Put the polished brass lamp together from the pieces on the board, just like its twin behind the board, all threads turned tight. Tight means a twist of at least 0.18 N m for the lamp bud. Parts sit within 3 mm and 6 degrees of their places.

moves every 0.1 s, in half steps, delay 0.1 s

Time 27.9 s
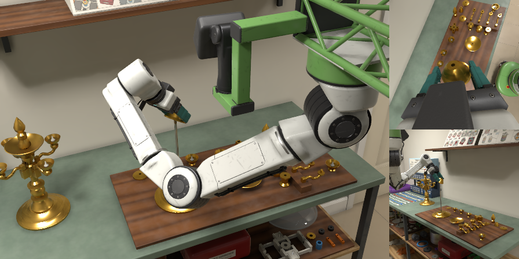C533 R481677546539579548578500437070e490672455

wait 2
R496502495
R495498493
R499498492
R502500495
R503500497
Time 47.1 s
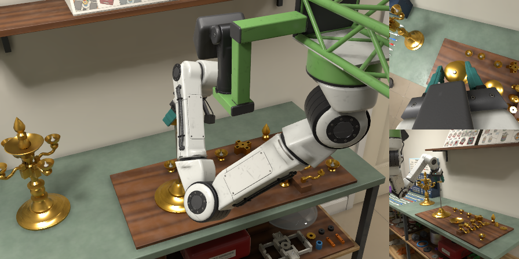C533 R477680545452579538563500578052e503688459

R500506500
R500506500499500498500
hold
hold
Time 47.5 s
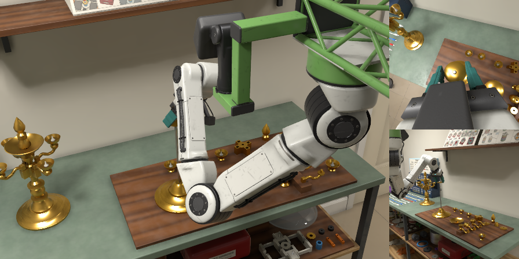C533 R477680545452579539563500578052e503688459

R498502501
R496498502
R497500499
R500500494
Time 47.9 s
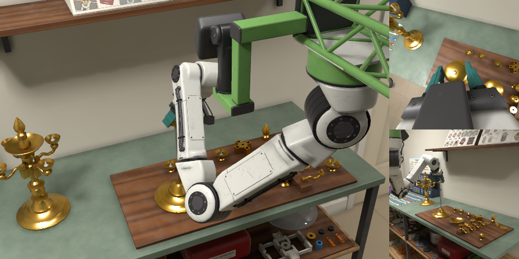C533 R477680545453579538563500578052e503687459

R502500495
R506500498
R507500501
R504498505
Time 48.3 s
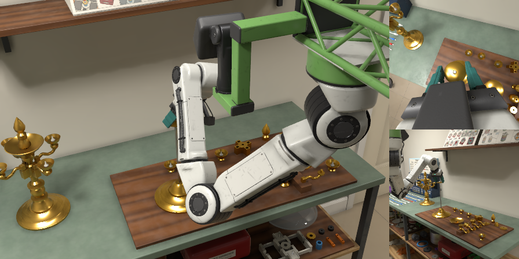C533 R477681545452579538563500578052e503688459

R500498504
R496498502
R497502499
R501504497
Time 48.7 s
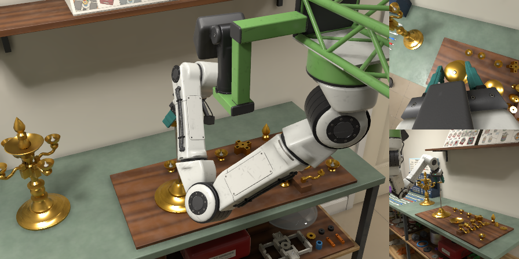C533 R477681545453579538563500578052e503688459

hold
hold
hold
R500524500
R502550499
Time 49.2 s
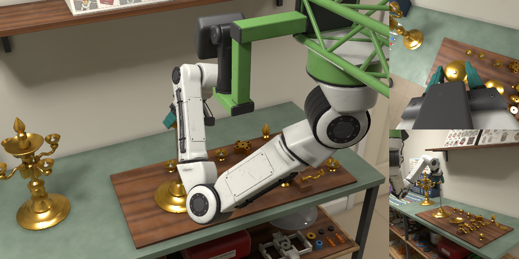C533 R477682545452579538563500578052e504689458

R502576499e546542474
R500592500e557546470
R500600500e566550472
R502600499e569548478
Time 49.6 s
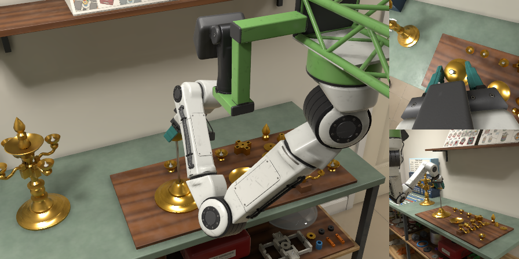C533 R477699545453579538563500578052e516699452

R502600499e569544480
R502598499e569538484
R502598499e567532489
R500596500e562528492
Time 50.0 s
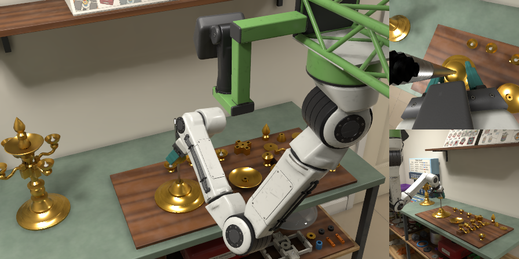C533 R477721545453579538563500578052e531707449

R500580500e550520496
R502558499e536514498
R501536497e523508499
R501522497e513504499
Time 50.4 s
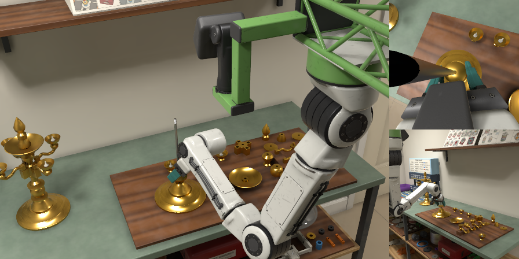C533 R477736545452579538563500578052e539711449

R500508500
hold
hold
R502500499500500500511
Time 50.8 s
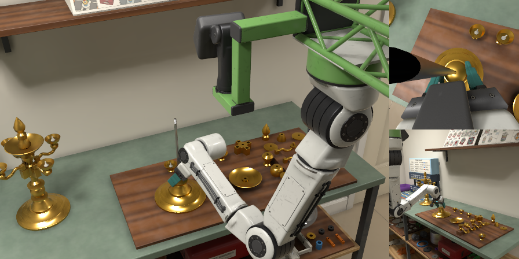C533 R477738545452579538563500578052e539711448

hold
hold
hold
hold
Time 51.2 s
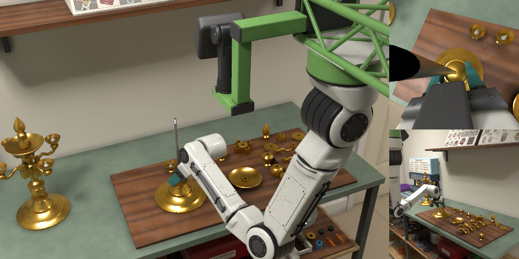C533 R477738545452579538563500578061e540711448

hold
hold
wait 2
R500498500e486496493
Re464486482
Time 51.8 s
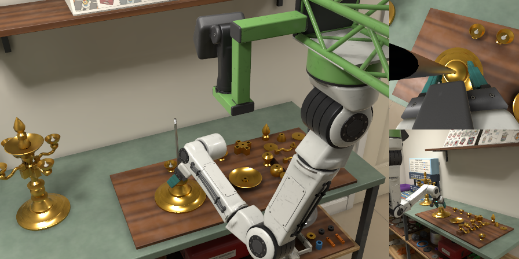C533 R477738545452579538563500578063e539711448

Re448478474
Re441472473
R500500500e438470476
Re437466479
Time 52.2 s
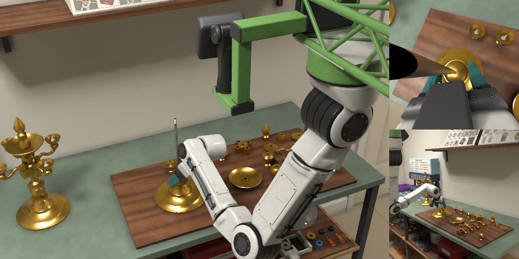C533 R477738545452579538563500578063e527705443

Re438462481
Re439458484
Re455468491
hold
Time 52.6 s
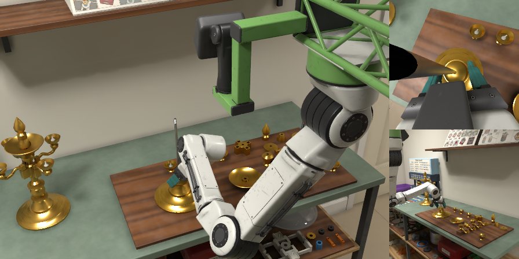C533 R477738545452579538563500578063e515698440

hold
hold
hold
R518496486
R535492470
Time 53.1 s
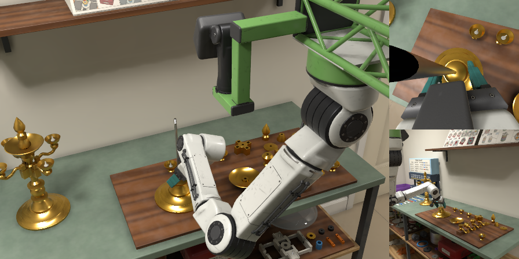C533 R477738545452579538563500578063e515698439

R549488458
R558488456500502500500e519502453
R564490477500518500500
R568494502499536498500
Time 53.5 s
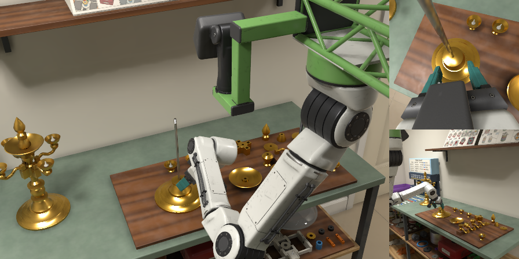C533 R488736537453579540565500576063e519698429

R577498528499556498500
R586500544500572500500
R591500551500580500500
R593502552500582500500
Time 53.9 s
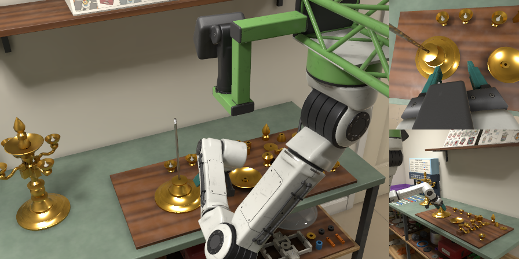C533 R505735543474579556591500542063e509690428

R594500549500582500500
R594500547501582497500
R594500547501582497500
R593500546502582499500
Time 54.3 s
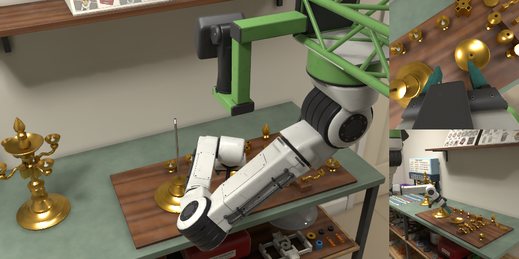C533 R525736553510579560599500484063e494677442

R592500544502582499500e468458605
R589498543502580499500e490480606
R591500542502580499500
R588500539502578499500
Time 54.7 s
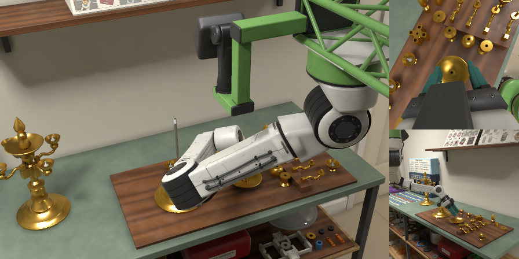C533 R544736562542579544573500432063e491671465

R574500532502568499500
R558498524500556500500
R538498514500536500500
R521500509500518500500
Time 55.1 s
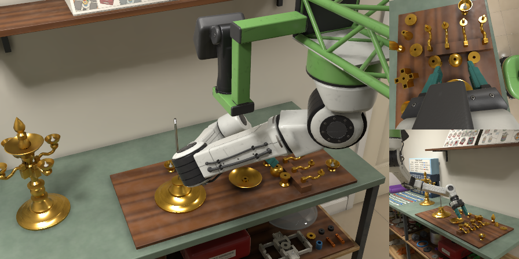C533 R559736569558579521534499406063e496672482

R508500503502508499500
hold
R500500500500500500500
hold
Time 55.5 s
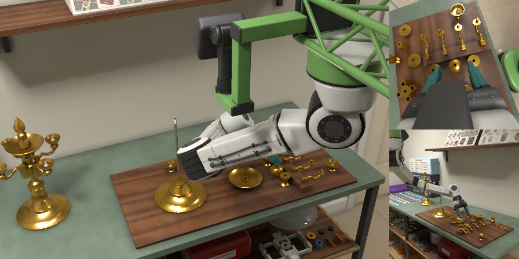C533 R561736569559579518529500404063e497673483

hold
R500498500500500500490
hold
hold
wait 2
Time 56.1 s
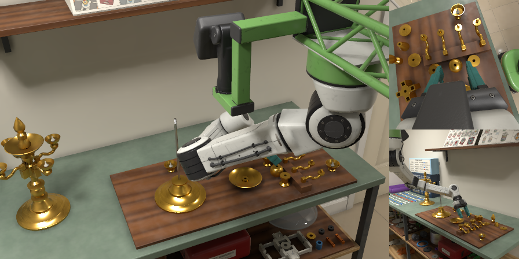C533 R561736569559579518529500404053e497673483

hold
R507512501e502500506
R519532505
R526550506
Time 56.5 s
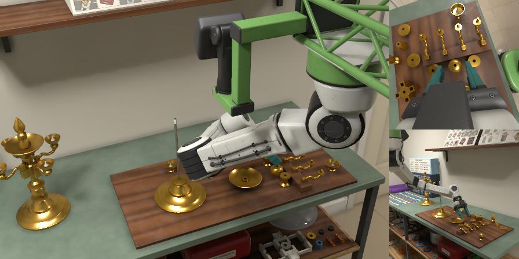C533 R562739570559579518529500404053e498673485

R526562506
R518558506501498502500
R508542503
R502522499
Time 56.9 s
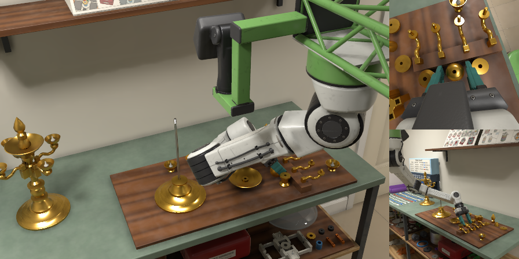C533 R566751571559579518530500405053e504680486

R502510499
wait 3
R500498500500500500460
R500498500500500500460
R500498500500500500460
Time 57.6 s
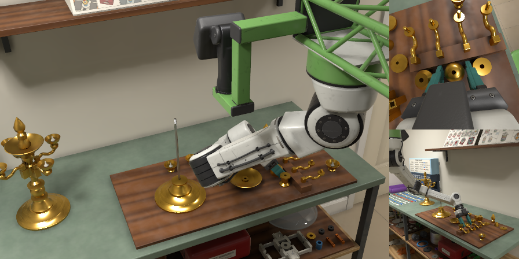C533 R566752571558579518530500405053e505680486

hold
R500500500500500500460
R500500500500500500490
R500492500500500500490e494492502
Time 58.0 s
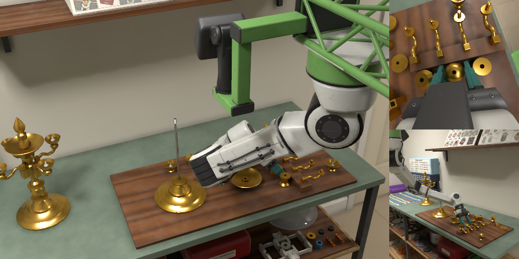C533 R566752571558579518530500405047e505680486

R500480500500500500490e490484502
R495466498500496500500e482480494
R485458495500488500500e474480480
R464442491500474500500e460474461
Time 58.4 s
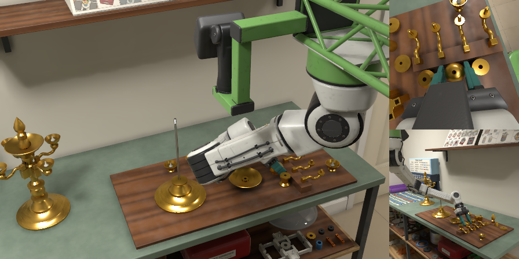C533 R566747571558579520532500405047e501677485

R440426486500458500500e445462436
R419416482500444500500e438450420
R409412480499436498500e440442414
R406410477499432498500e450440417
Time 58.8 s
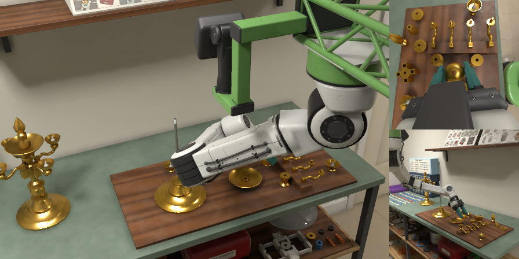C533 R552732568547579538562500422047e489667470

R406408477499432498500e460442419
R403408476500432500500e469448426
R401410476500432500500e478458433
R400410475500432500500e486466441
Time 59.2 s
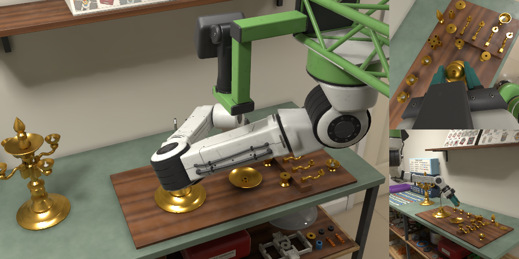C533 R531713563524579556592500461047e482656453

R401410472500432500500e490470450
R401410470500432500500e491468463
R399410471500432500500e490464476
R401410470499432498500e490460487
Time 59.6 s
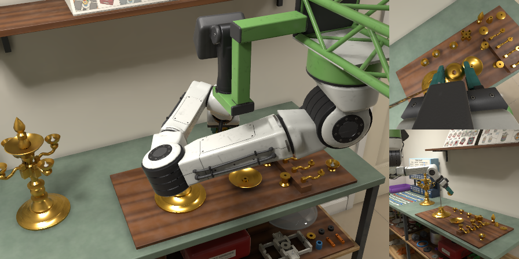C533 R510694557494579561600500510047e480649444

R400410468500430500500e488452498
R404410467500432500500e489450505
R408414467500434500500e488446512
R419432471500442500500e491454515
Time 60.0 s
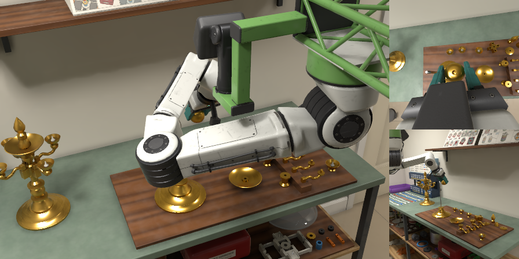C533 R489675550466579551583500556047e478638444

R436462477500454500500e495470515
R457490485498468501500
R480508493
R495510498500496500500
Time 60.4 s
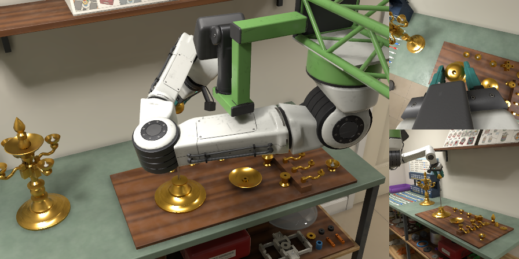C533 R477669545452579539563500578047e477635446

hold
hold
R502500499
hold
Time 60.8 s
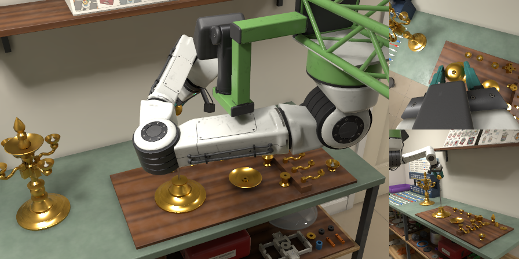C533 R477670545452579539562500578047e477636445

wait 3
R500500500
R500504500499500498500
R500510500
R501510502
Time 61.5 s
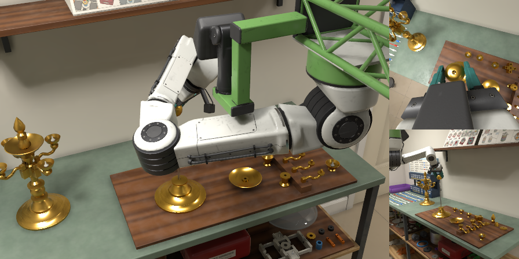C533 R477671545452579538562499578047e477637445

R500510500498500501500
R500510500
R502510499
R502508499
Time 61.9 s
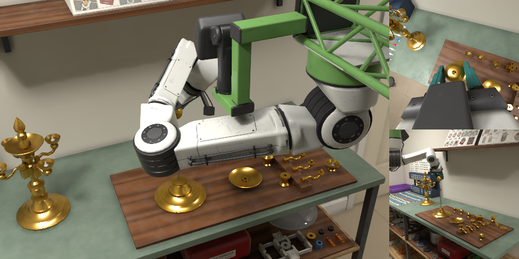C533 R477674545452579538562500578047e477638446

R502508499
R500510500
R500510500
R500510500
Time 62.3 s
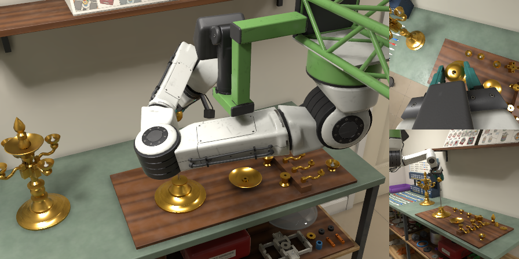C533 R477676545452579538562500578047e478640445

R502510499
R502510499
R502508499
R500504500
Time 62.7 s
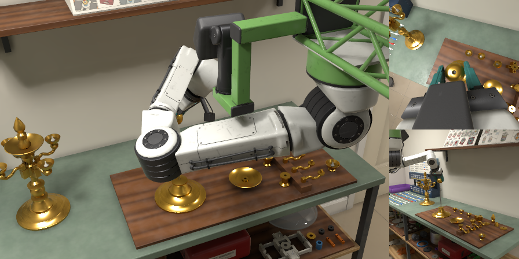C533 R477679545452579538562500578047e478641445

hold
hold
R502502499
R500520500e502510495
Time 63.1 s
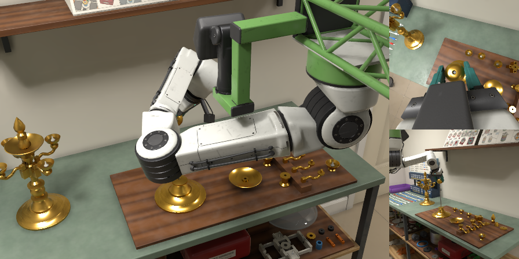C533 R477679545452579538562500578047e478642445

R500546500e506522493
R500570500e510536492
R502586499e513550490
R502594499e516552491
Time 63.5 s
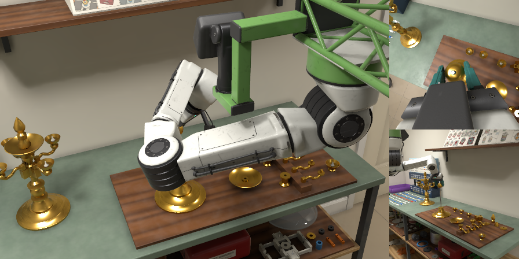C533 R477693545452579538562500578047e480649444

R501596497e517550493
R502596499e518548497
R500596500e520548496
R499592498e521546498
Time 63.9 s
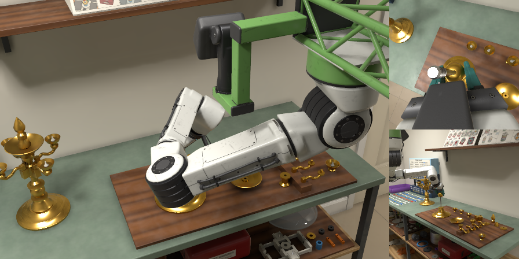C533 R477714546452579538562500578047e484660443

R501588497e521544498
R501574497e517536499
R502554499e513524501
R502532499
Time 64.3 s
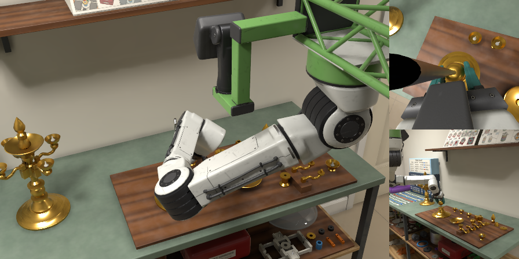C533 R477731545452579538562500578047e488667443

R502518499
hold
hold
R500500500499500498517
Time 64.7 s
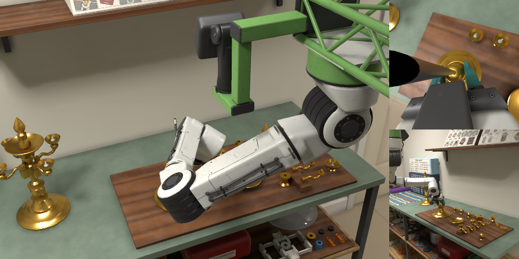C533 R477733545452579538562500578047e489669443

hold
R500500500500500500500
hold
hold
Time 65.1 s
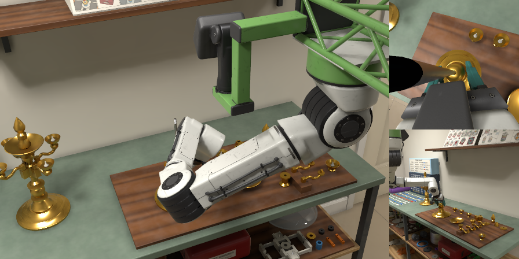C533 R477733545453580538562500578063e489669443

hold
R503500497
R516494487
R533490475
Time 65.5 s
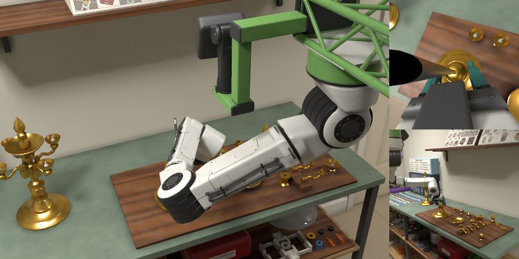C533 R478733544453580538562500578064e489669442

R547486463
R557488459
R562490476500502500500e505508487
R567496500500506500500e503510512
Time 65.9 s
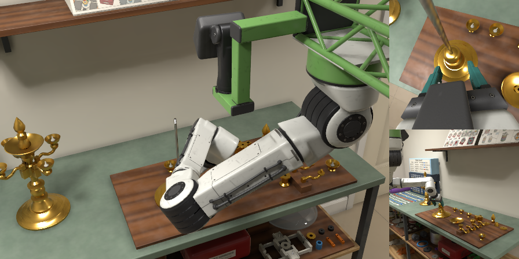C533 R489730537453579538563500578064e491671437

R580500525500510500500e505518539
R595502545501514502500e512528560
R600504553501514502500e516534574
R603504554500514500500e521534580
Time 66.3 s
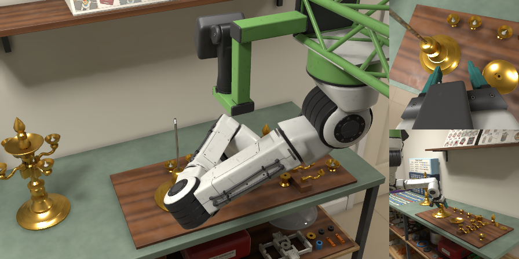C533 R508731545456579543570500572064e493676448

R603504554500514500500e525532581
R601504555500516500500e530530581
R597504555500516500500e532526577
R590504549500514500500e535522572
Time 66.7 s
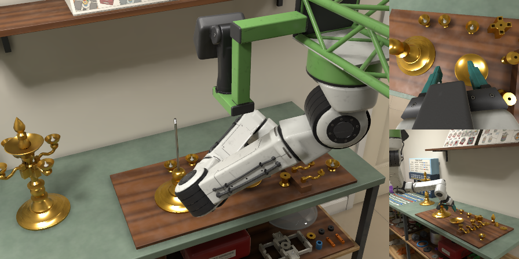C533 R529732557461579547577500564064e499682465

R572502537500510500500e530518555
R547502524500506500500e520512537
R522500512
R509498505502502499500
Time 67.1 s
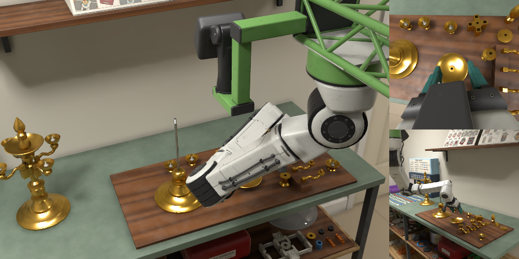C533 R540732563463579549580500560064e503685474

hold
hold
R499500498
B501498500
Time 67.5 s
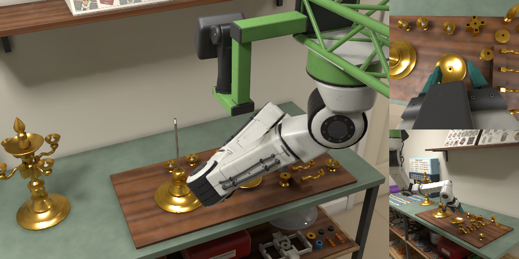C533 R541732563464579549580500559064e503685473

B505491500
R501500502 B509482500
B513473500
B518465501
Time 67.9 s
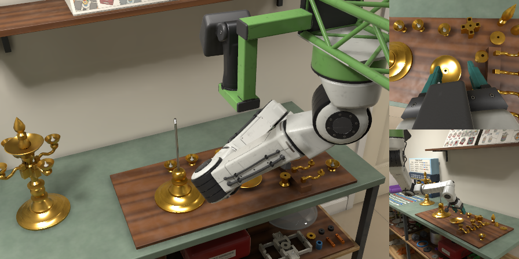C533 R546732569464579550581499559064e509685480

B522458501
B525451500
B527447500
B529444500
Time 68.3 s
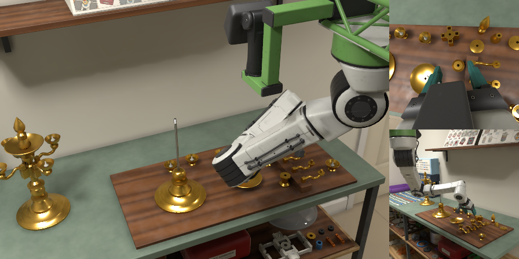C533 R562732587464579550580500559064e525685497

B530442500
B529443501
B528445501
B526448500
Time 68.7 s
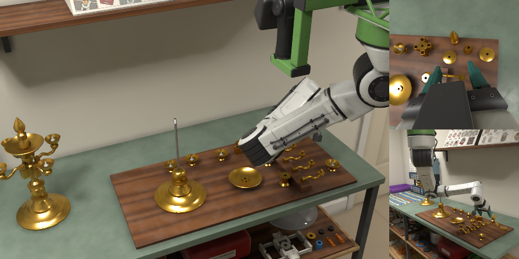C533 R581732608464579549580500560064e544685519

B524453500
B521460500
B516468500
B512477500
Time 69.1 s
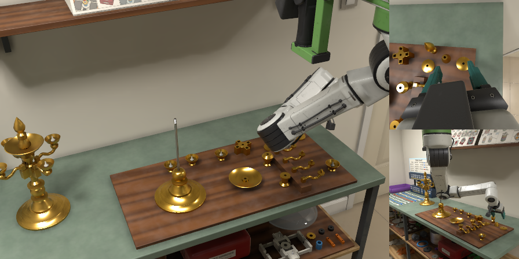C533 R594732623464579549580500560064e557685534

B507486500
hold
hold
hold
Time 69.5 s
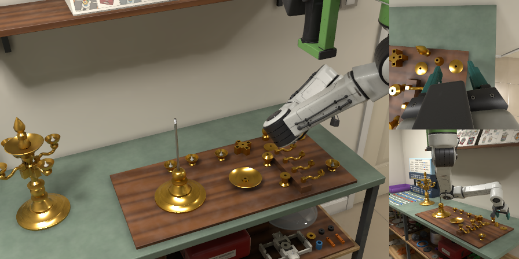C533 R597732626464579549580500560064e560685537

hold
hold
hold
hold
R500518500
